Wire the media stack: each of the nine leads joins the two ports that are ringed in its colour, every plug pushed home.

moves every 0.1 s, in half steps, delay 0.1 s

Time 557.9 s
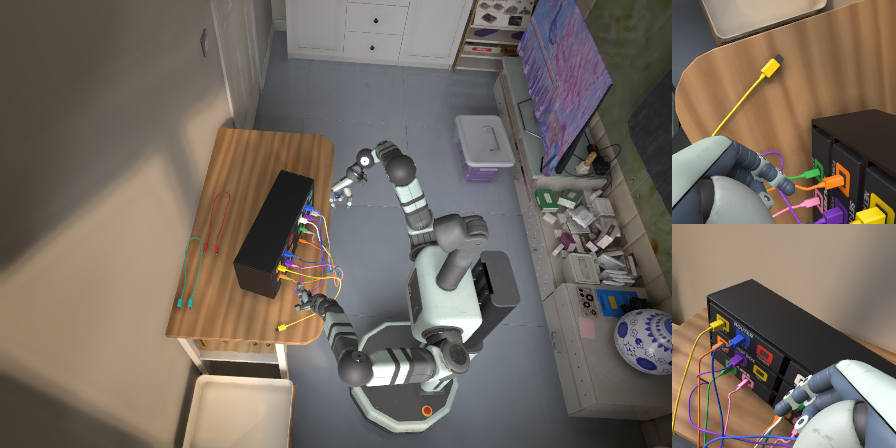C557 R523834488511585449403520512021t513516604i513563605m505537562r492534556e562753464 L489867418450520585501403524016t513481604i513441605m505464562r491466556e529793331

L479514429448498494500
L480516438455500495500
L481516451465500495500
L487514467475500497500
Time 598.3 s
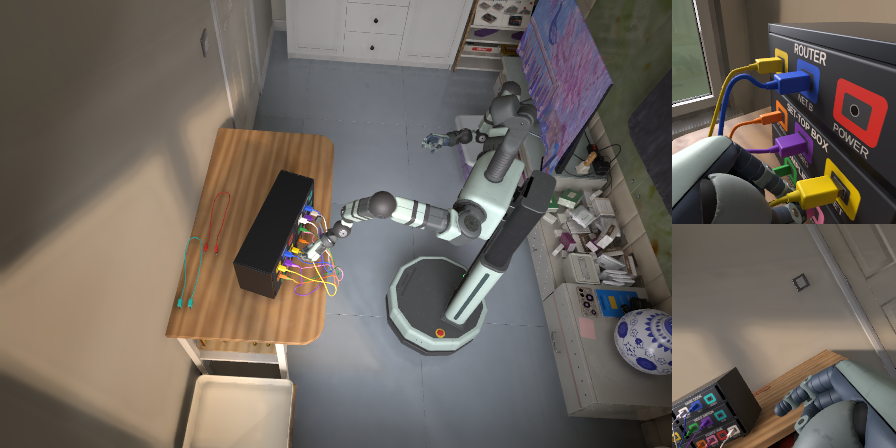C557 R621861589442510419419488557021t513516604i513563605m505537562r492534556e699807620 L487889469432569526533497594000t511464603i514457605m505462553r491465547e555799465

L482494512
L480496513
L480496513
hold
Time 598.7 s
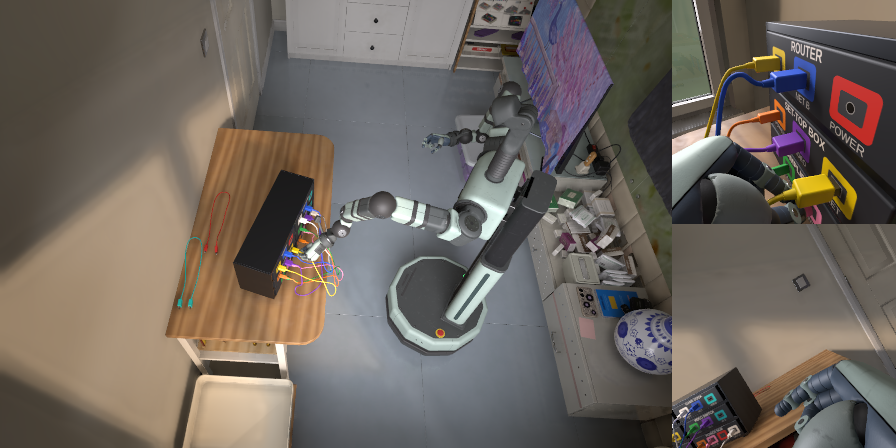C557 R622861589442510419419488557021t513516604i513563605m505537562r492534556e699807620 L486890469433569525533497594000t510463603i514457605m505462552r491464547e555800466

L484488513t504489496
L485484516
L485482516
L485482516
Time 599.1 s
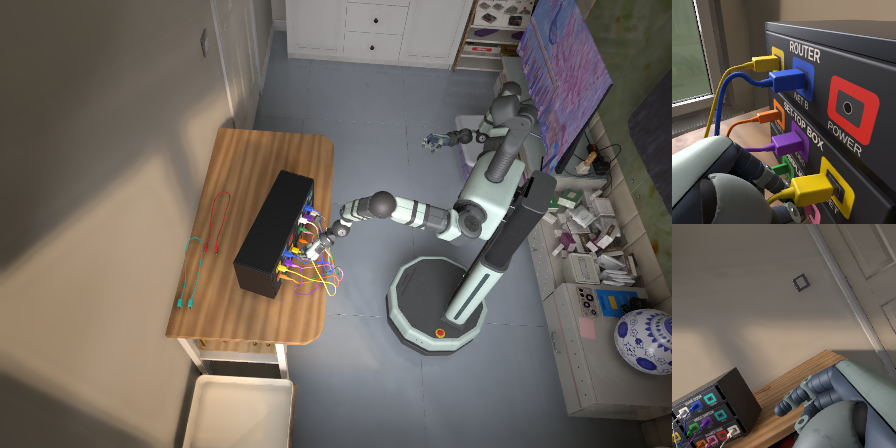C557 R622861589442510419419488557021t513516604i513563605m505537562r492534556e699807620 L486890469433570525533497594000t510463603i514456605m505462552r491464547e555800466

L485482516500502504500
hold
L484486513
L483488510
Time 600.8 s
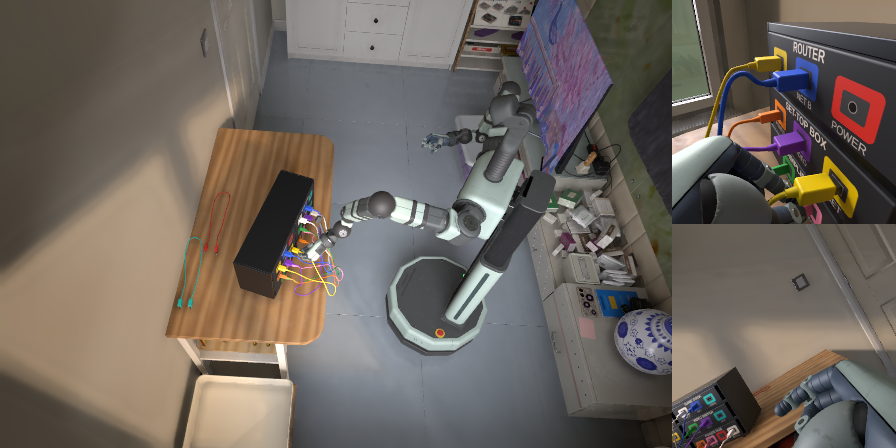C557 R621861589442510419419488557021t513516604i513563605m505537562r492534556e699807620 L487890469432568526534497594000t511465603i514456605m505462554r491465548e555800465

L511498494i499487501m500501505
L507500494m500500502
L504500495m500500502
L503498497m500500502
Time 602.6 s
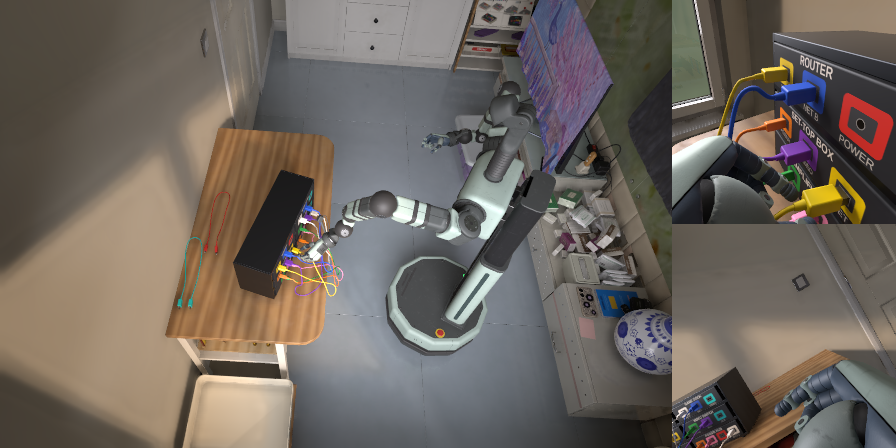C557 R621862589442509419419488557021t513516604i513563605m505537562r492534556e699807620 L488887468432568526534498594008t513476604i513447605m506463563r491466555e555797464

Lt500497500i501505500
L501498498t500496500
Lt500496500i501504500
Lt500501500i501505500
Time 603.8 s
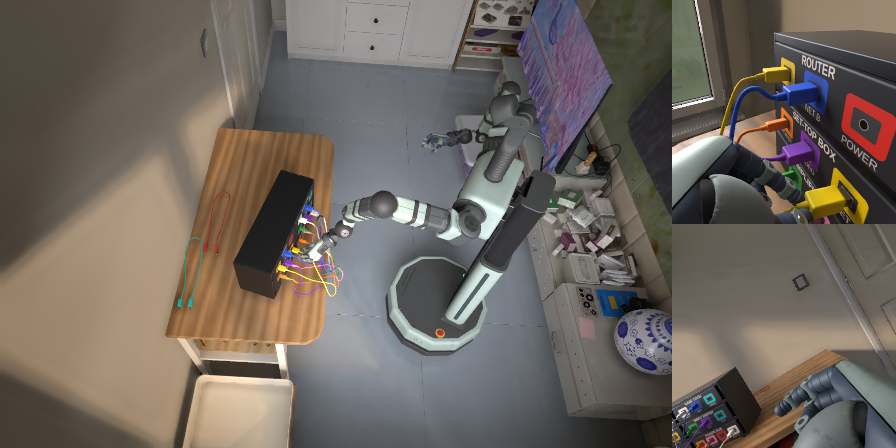C557 R621861589442509419419488557021t513516604i513563605m505537562r492534556e699807620 L488887468432568525533498594000t513470604i516456605m506463559r491466553e555797463

L493506512t501490497i501510496m500500497r500500498
L491502511499500502500t502489497i502512496r500500498
L487498510t502488496i502513495m500500497r500500498
L485498511t503487495i503515494r500499498
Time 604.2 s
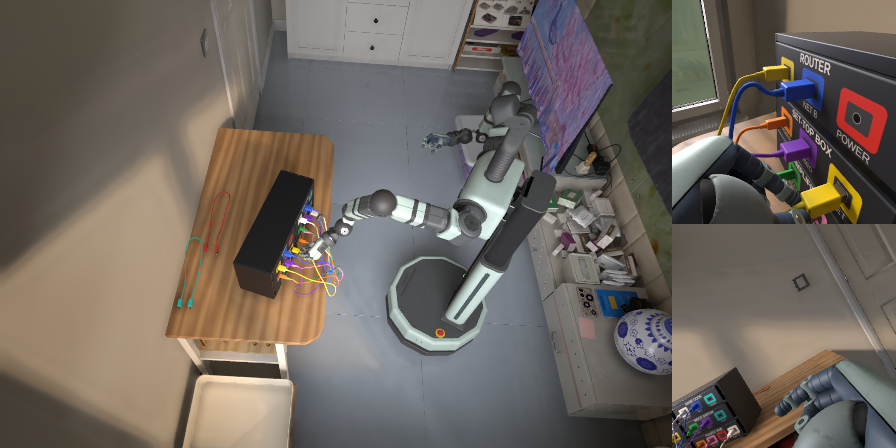C557 R622861589442509419419488557021t513516604i513563605m505537562r492534556e699807620 L488887469430568523531500595000t511469604i514455606m506463556r491466550e555799467

L484498513t503487495m500500498r500499498
L481498514m500499498
L479496515r500499499
L477496519
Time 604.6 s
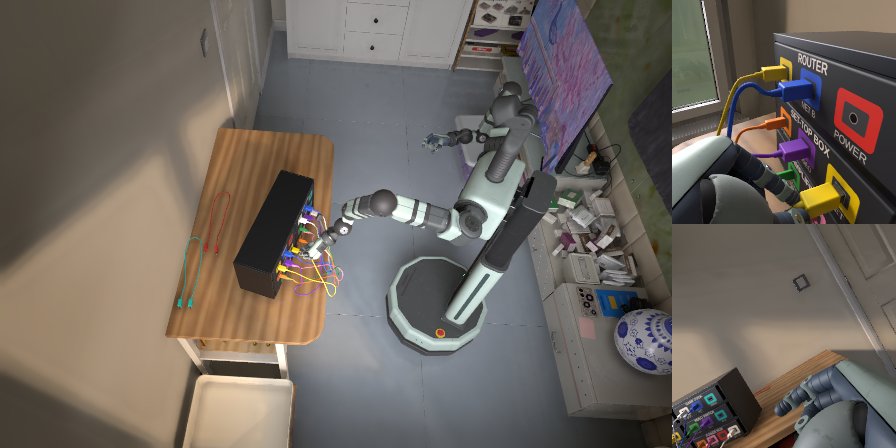C557 R622861589442509419419488557021t513516604i513563605m505537562r492534556e699807620 L487887469431569522530500595000t511468604i514454606m506462553r491465548e555800467

hold
hold
hold
L489500506
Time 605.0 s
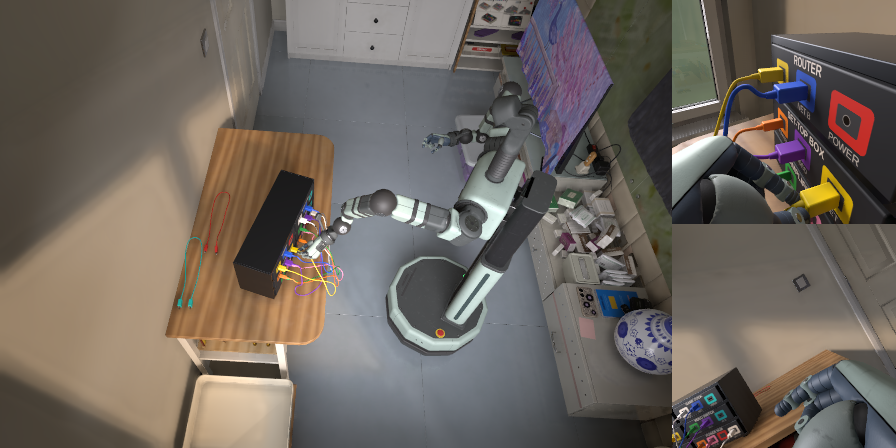C557 R622861589442509419419488557021t513516604i513563605m505537562r492534556e699807620 L486887470430568522530500595000t512468604i514454606m506462553r491464548e555800468

L494500500
L497500497
L500500494
L502500494
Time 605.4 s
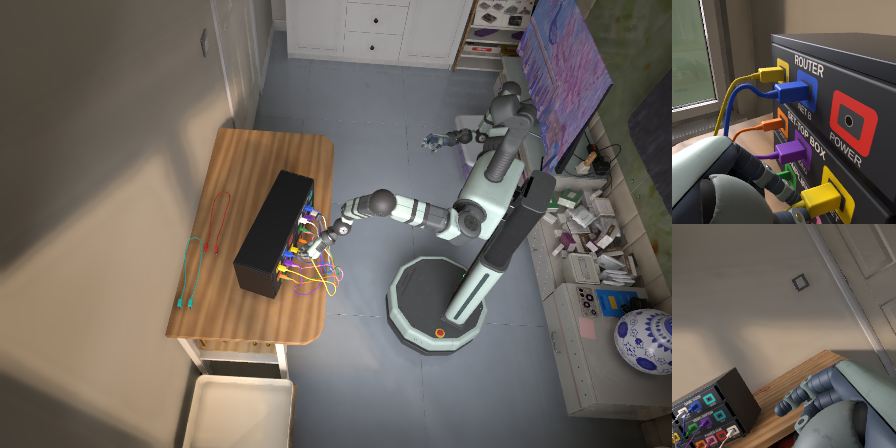C557 R621862590441509420419488558021t513516604i513563605m505537562r492534556e699807620 L487887469430568523531500595000t512469604i514455606m506462553r491464548e555799467

L504500495
hold
Lt501491497i502511496r500499499
Lt500494499i501507498
Lm500500501r500500501
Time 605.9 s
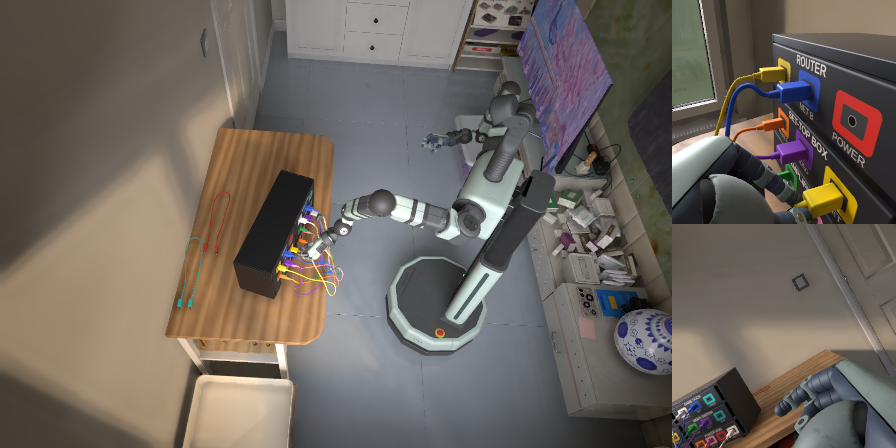C557 R621862590441509419419488558021t513516604i513563605m505537562r492534556e699807620 L487887469430567523531500595000t513469604i514455606m506462553r491464547e555799466

hold
Lt500492498
R503498499499500497500t500504500i500497500 Lt500494498i501506498m500501501
R506494502499500491500t500506500i500495500 L501498496t500500499i500498499m500501504r500501503
R509490506501498481500t500505500 L504498495t500507500i499489500m500501506r500502506
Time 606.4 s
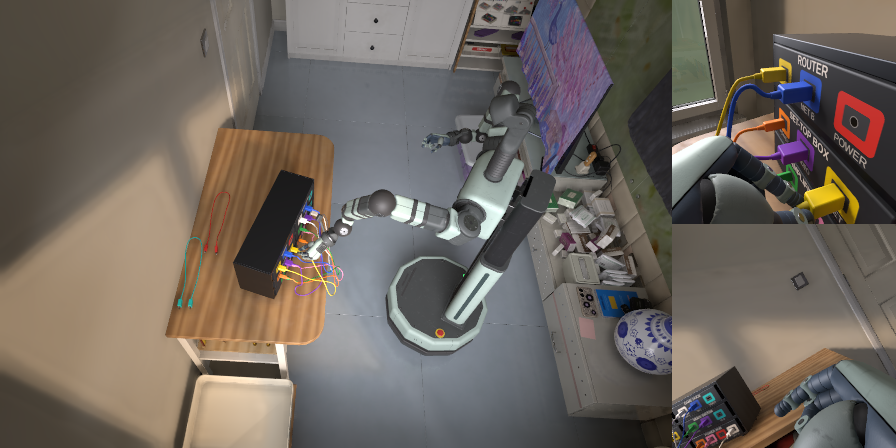C557 R622861590442510419419490558019t513517604i513562605m505537562r492534556e699806620 L487887469430567523531500595000t513470605i514455606m506463554r491464548e555799466

R513486510502498468500 L506496496t500509500i499486500m500500507
R516484515502498458500t501512497i501489497m500500499r500500498 L511488494t500509500m500500502r500501504
R518482520501498451500t500501500i500498500m500500501r499500500 L519480490m500500502r500500502
R520480521498500447500t501510498i501490498m500500499r500500499 L533470487t499502500m500500502
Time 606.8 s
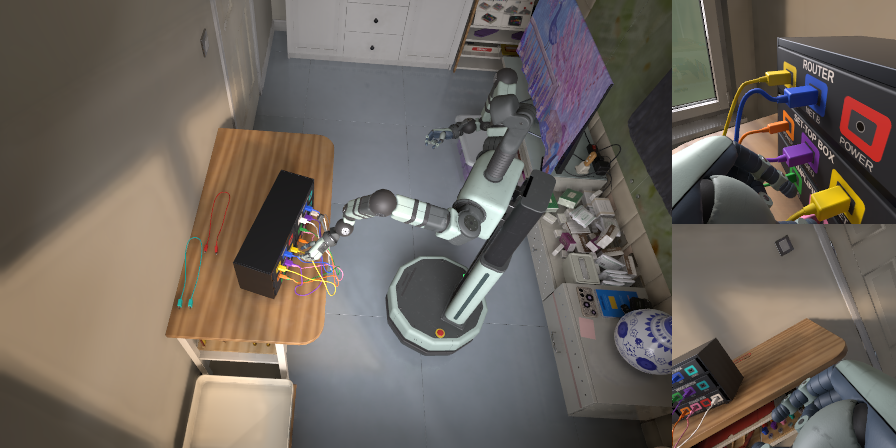C557 R625859593448526419418511556007t513526604i513554604m506537562r492534555e688789617 L489885468430567523531500595013t513479605i513442606m506463560r492466554e556797465

R521480523496504445500t499495501i499505501m500500501r500500501 L545458484501500498500m500500502r500500501
R522480526495508444500 L557448478502500494500
R521480528491510447500i499506501 L564442476504502491500
R521478532491512447500 L567436473505506483500
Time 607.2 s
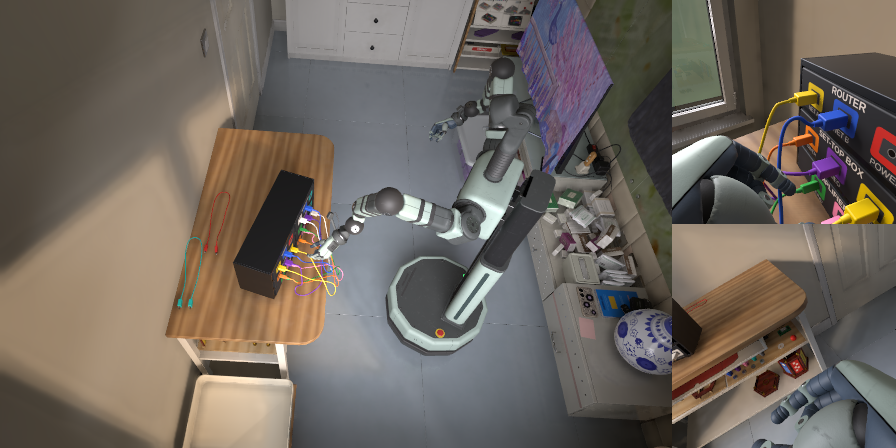C557 R629856599459542419432545558010t513524604i513556605m506537562r492534555e674767603 L499876464432569524532498595015t512480605i513441606m506463562r492466555e559787460

R524474538493514448500 L570432472508508475500
R526464547497516449500 L568434471509508471500
R529456557502516453500 L562442475508508471500
R528446570509512461500 L548456483505506476500
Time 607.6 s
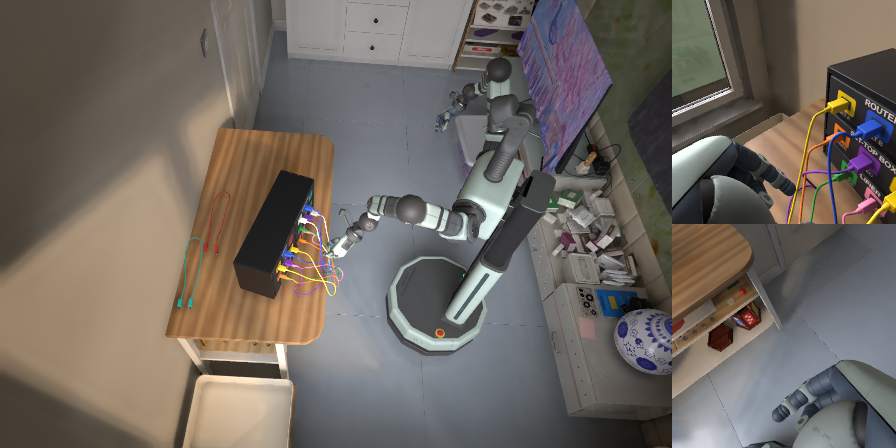C557 R635850609469553421462569562012t512522604i513557605m506537562r492534555e663757589 L514862458447579532535486593015t512480605i513441606m506463562r492466555e571771441

R527438582518506471500 L530470489505504483500
R524434585525500480500 L517482494502502490500
R523438576528494490500 L507490499501500496500
R517450559526490495500 L503496499
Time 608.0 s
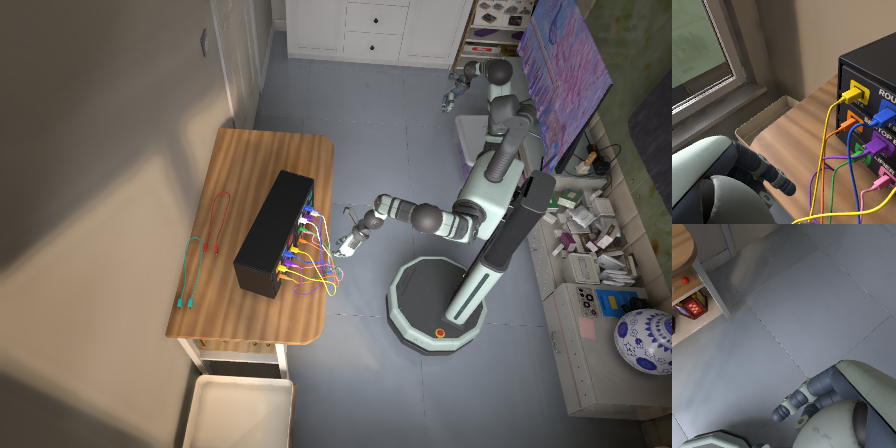C557 R640837626478570432477565573012t512522604i513557605m506537562r492534555e661754582 L521857457457583535536480591015t512480605i513441606m506463562r492466555e581766430

R512466539518492499500 L503498499500500500500
R508480523511496500500
R505492509 L501500498
hold
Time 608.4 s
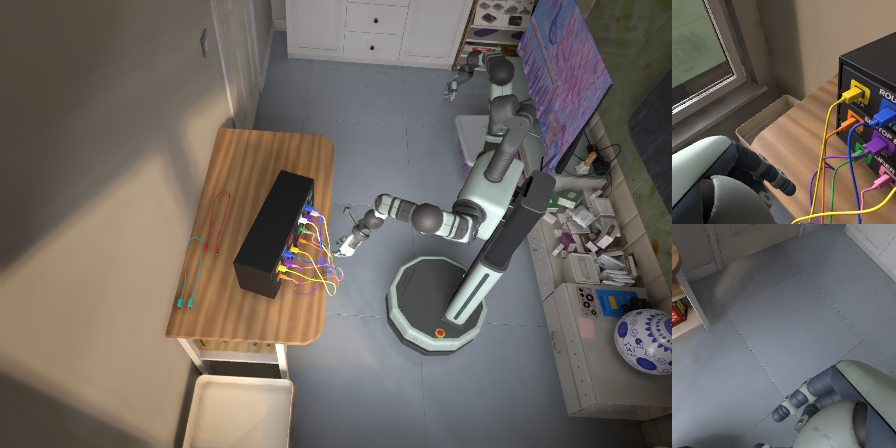C557 R643831634482577439475556579012t512522604i513557605m506537562r492534555e662753581 L521857457457583535535480591015t512480605i513441606m506463562r492466555e581766430

hold
hold
hold
L503498499
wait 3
R503500499 B501500502
B505501508
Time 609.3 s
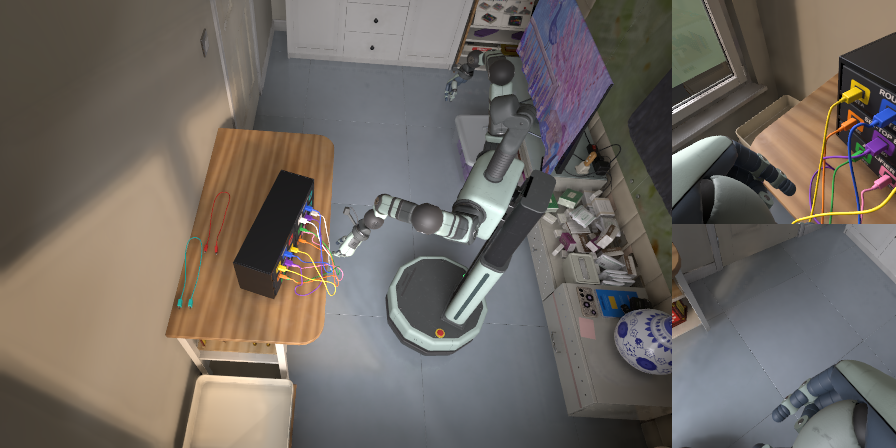C557 R643831634482577439475556579012t512522604i513557605m506537562r492534555e663753581 L521857456457583535535480591015t512480605i513441606m506463562r492466555e581766430

R501500498 B511502517
B517504526
R494500500500498500500 B523505534
B528506543
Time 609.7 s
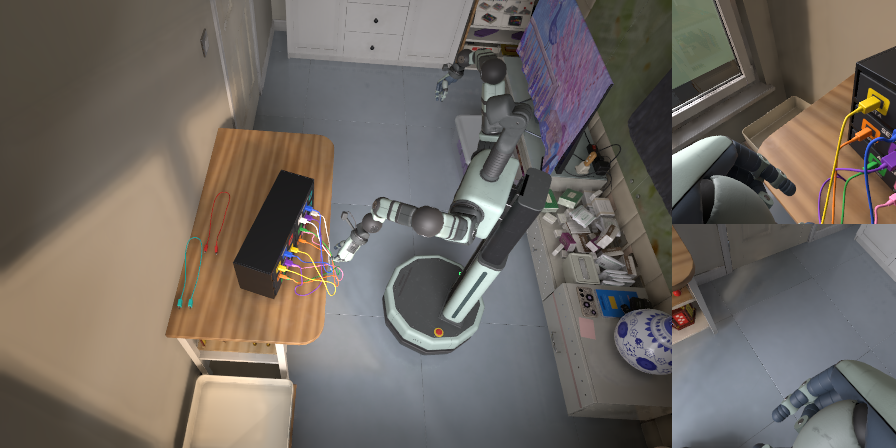C557 R629831634486577438470556577012t512522604i513557605m506537562r492534555e654753582 L518856449455583532530480593015t512480605i513441606m506463562r492466555e580766427

B533508550
B537509557
B541510564
B544511569
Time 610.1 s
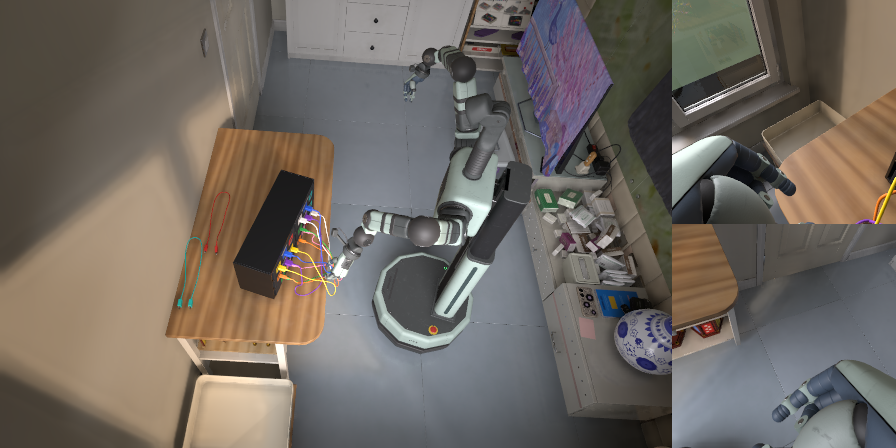C557 R587831629498577437455556570012t512522604i513557605m506537562r492534555e619753582 L512857427450583523512480597015t512480605i513441606m506463562r492466555e577766416

B546512573
B548513576
B551514579
B552514581
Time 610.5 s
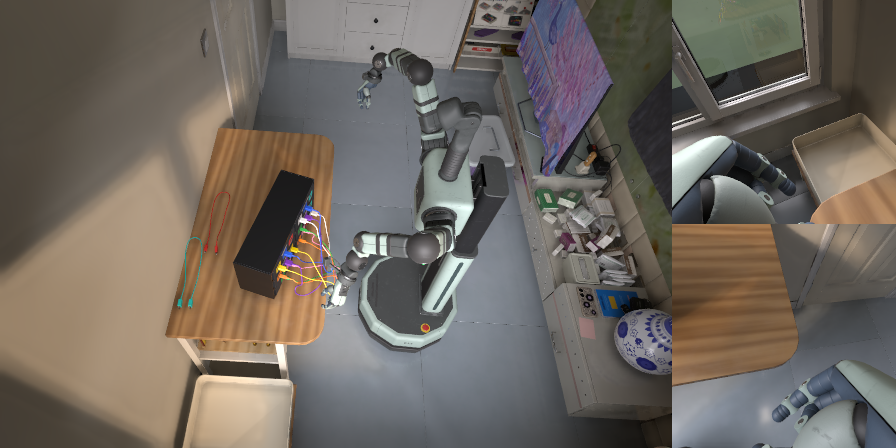C557 R543831615511577437442556559012t512522604i513557605m506537562r492534555e589753576 L510857401446583513492480598015t512480605i513441606m506463562r492466555e576766405

B552514581
B552514581
B550513579
B548513577
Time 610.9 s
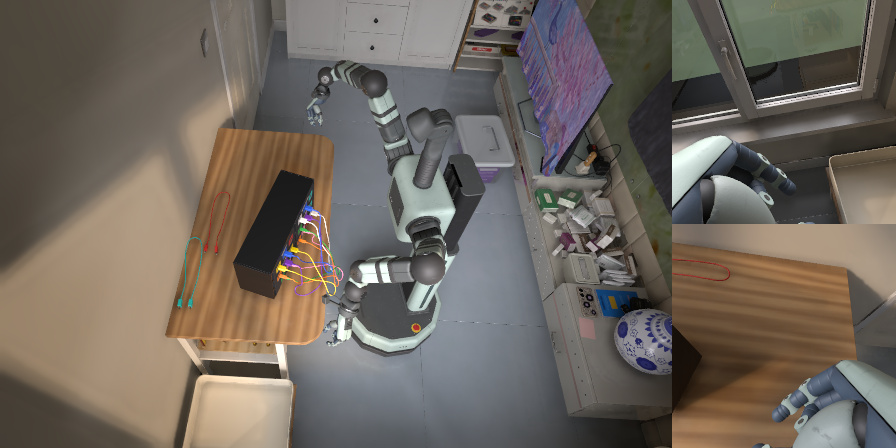C557 R493831584526577442430556543012t512522604i513557605m506537562r492534555e548753559 L514857370445583499468480593015t512480605i513441606m506463562r492466555e578766390

B547512573
B545512570
B541511564
B537509558
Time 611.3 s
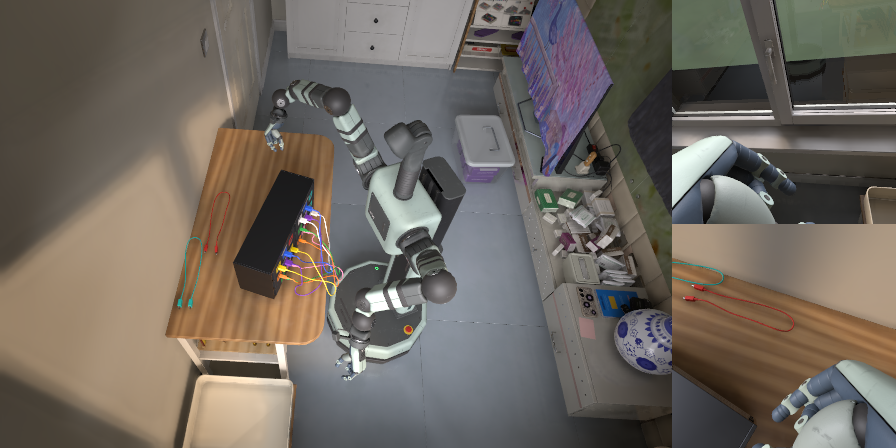C557 R458831548538577449422556527012t512522604i513557605m506537562r492534555e516753535 L525857343446583487449480584015t512480605i513441606m506463562r492466555e583766377

B533507551
B529506544
B523505536
B518504528
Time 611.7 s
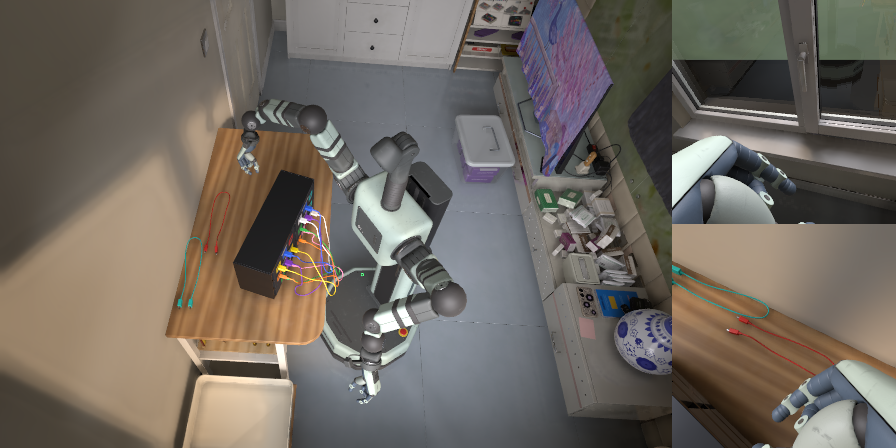C557 R439831520545577455419556515012t512522604i513557605m506537562r492534555e497753514 L536857327449583479437480575015t512480605i513441606m506463562r492466555e588766368

B512503519
B507502510
hold
hold
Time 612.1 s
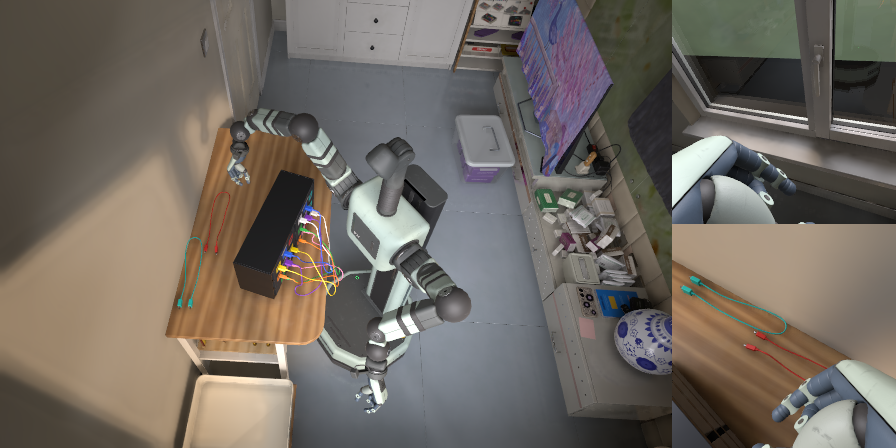C557 R433831510547577458418556511012t512522604i513557605m506537562r492534555e490753505 L540857322450583477433480572015t512480605i513441606m506463562r492466555e591766365

hold
hold
hold
hold
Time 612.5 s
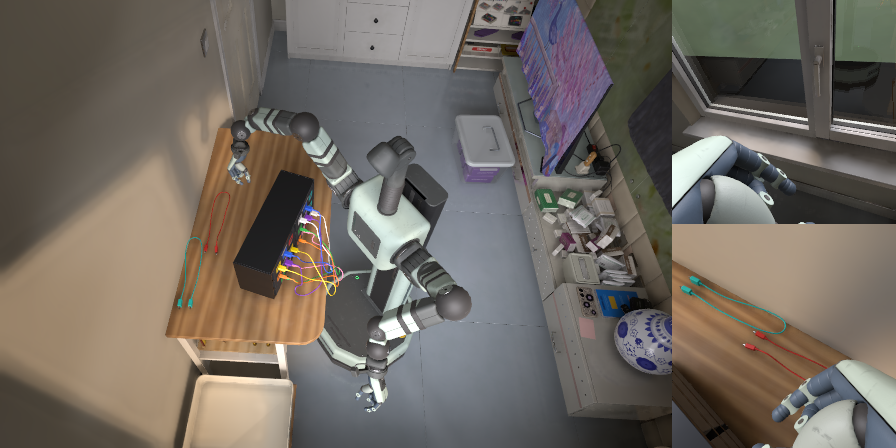C557 R433831510547577457418556511012t512522604i513557605m506537562r492534555e490753505 L540857322450583477433480572015t512480605i513441606m506463562r492466555e590766365

hold
hold
R494508500498500506500
R481522493495500513500
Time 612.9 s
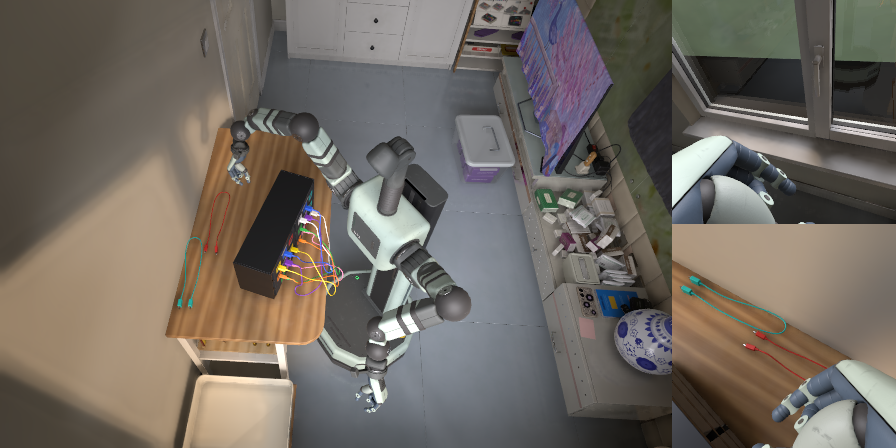C557 R433832510546578457417555511012t512522604i513557605m506537562r492534555e490753505 L540857322450583477433480572015t512480605i513441606m506463562r492466555e590766365

R465542486490502524500
R452560481488502534500
R443576477485502542500
R437590475484504545500
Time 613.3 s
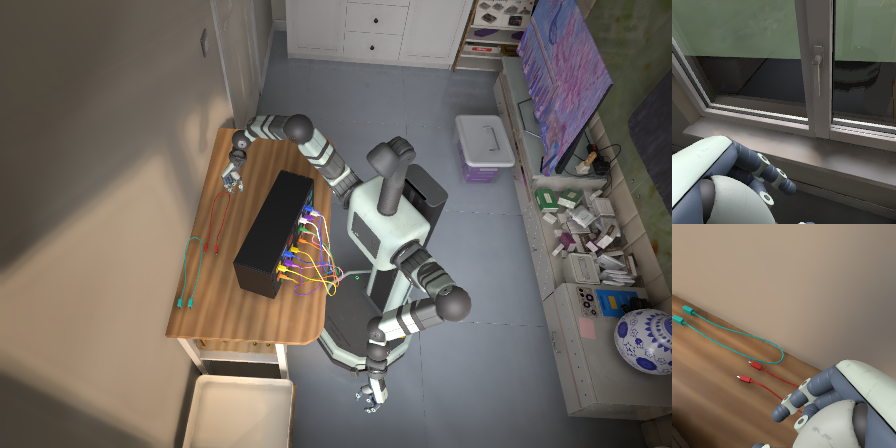C557 R424842506530582451408539508012t512522604i513557605m506537562r492534555e486756505 L540857322450583477433480572015t512480605i513441606m506463562r492466555e590766365

R437598475482502545500
R441602476484500541500
R446608478482498534500
R454612481481494525500
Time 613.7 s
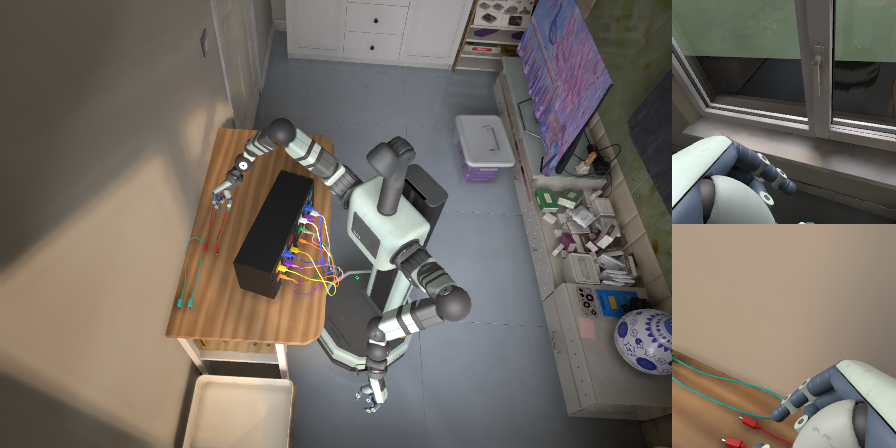C557 R409863500505580440401510506012t512522604i513557605m506537562r492534555e471768513 L540857322450583477433480572015t512480605i513441606m506463562r492466555e590766365

R461618484481488516500
R467620487481486510500e447648550
R474606490483484504500
R481590493485484500500
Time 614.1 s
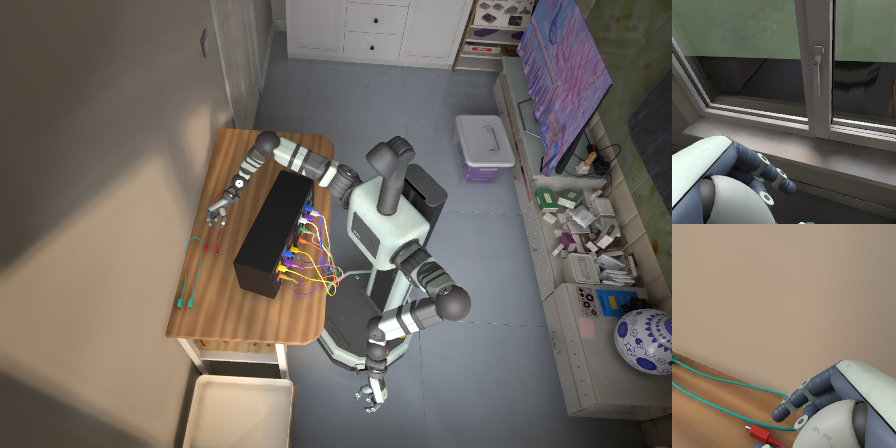C557 R400889496503571430400500496012t512522604i513557605m506537562r492534555e457796526 L540857323450583477433480572015t512480605i513441606m506463562r492466555e590766365

R491562496489488500500
R496540499494494500500
R499518497496498500500
R503504499
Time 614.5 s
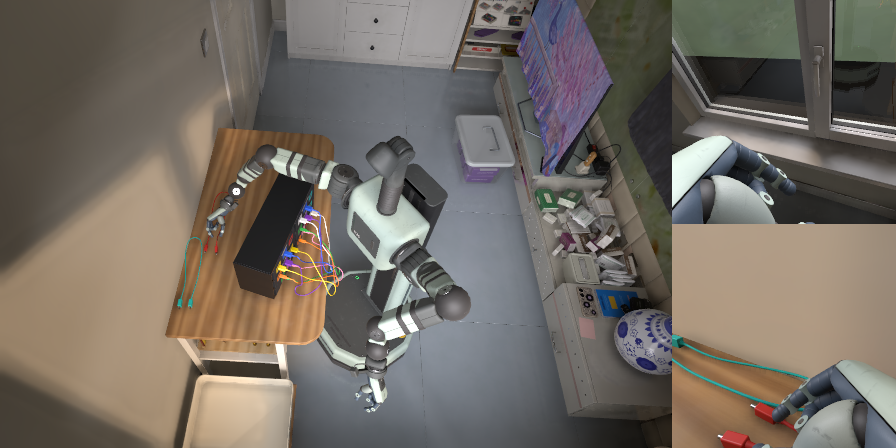C557 R398901495508566425401500489012t512522604i513557605m506537562r492534555e455817530 L540857323450583477433480572015t512480605i513441606m506463562r492466555e590766365

hold
hold
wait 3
R503496499
hold
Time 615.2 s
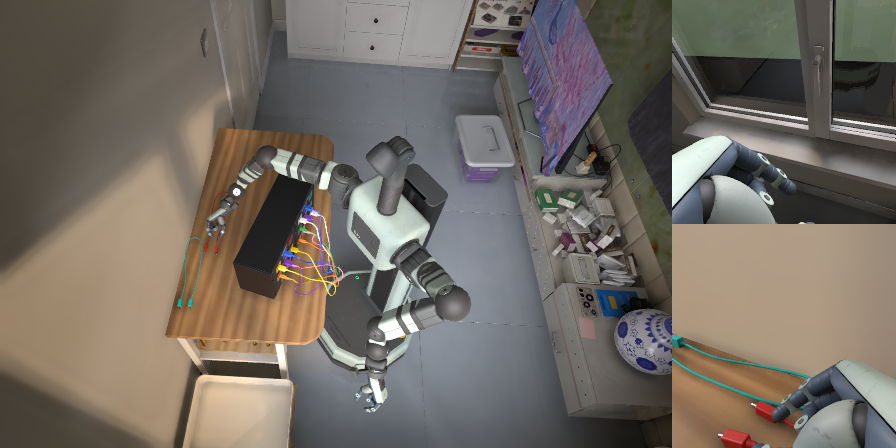C557 R398901495508566425401500489012t512522604i513557605m506537562r492534555e455819530 L540857323450583477433480572015t512480605i513441606m506463562r492466555e590766365

hold
hold
R500502489504500500500
R498506478511502500500
R499510465516504502500
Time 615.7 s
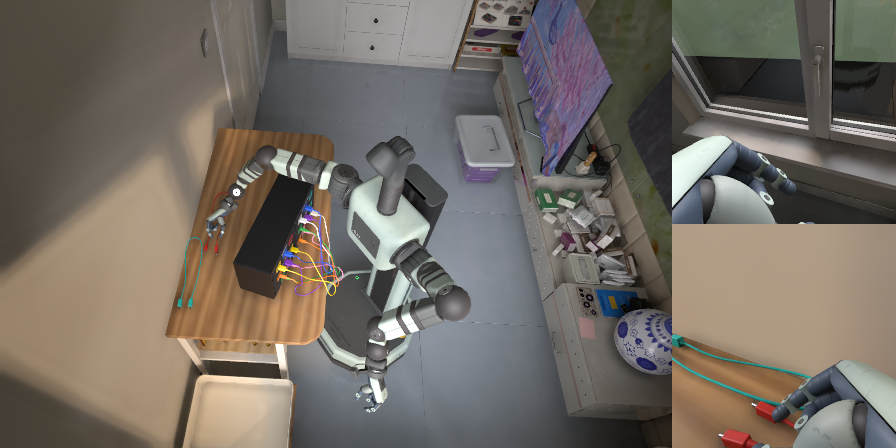C557 R398902494508566426401500489012t512522604i513557605m506537562r492534555e455818529 L540857323450583477433480572015t512480605i513441606m506463562r492466555e590766365

R499516461520506504500
R499522470516506502500
R502526484508504501500
R502524494
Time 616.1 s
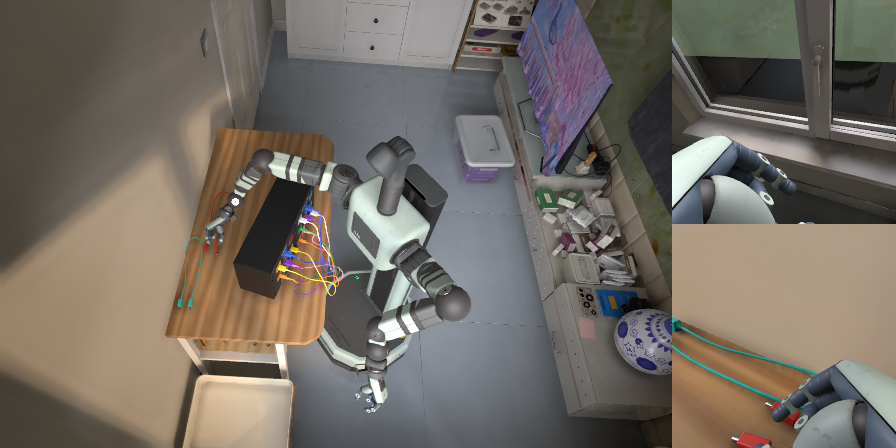C557 R397907487505576435400500493012t512522604i513557605m506537562r492534555e452815520 L540857322450583477433480572015t512480605i513441606m506463562r492466555e590766365

R503518499
R502510501
R502504501
hold
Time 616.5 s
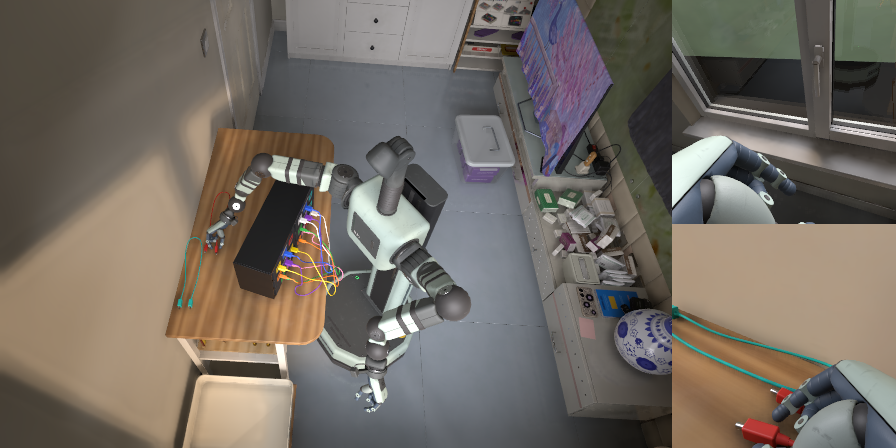C557 R397910486504576435400500493012t512522604i513557605m506537562r492534555e452818520 L540857323450583477433480572015t512480605i513441606m506463562r492466555e590766365

hold
hold
R502498501500502500500t500503500i500498500
R504500501498504499500t500505500i500496500
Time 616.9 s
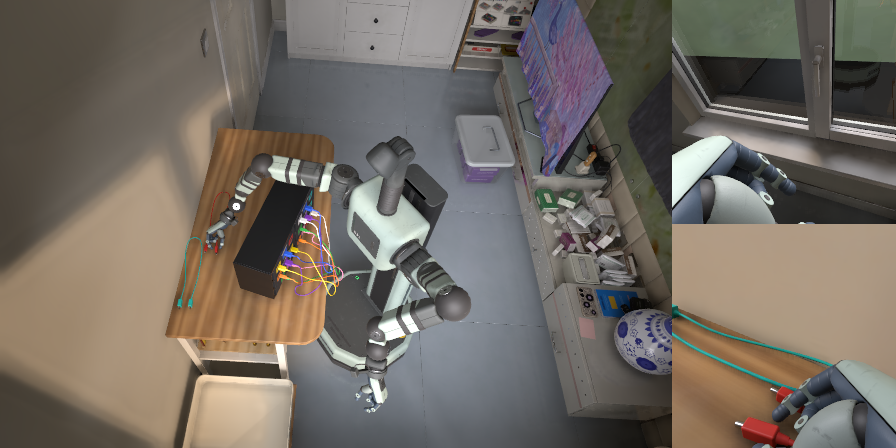C557 R397911486504576435400500493012t512522604i513557605m506537562r492534555e452818520 L540857322450583477433480572015t512480605i513441606m506463562r492466555e590766365

hold
Rt500504500i500496500
Rt500503500i500496500
Rt500503500i500496500
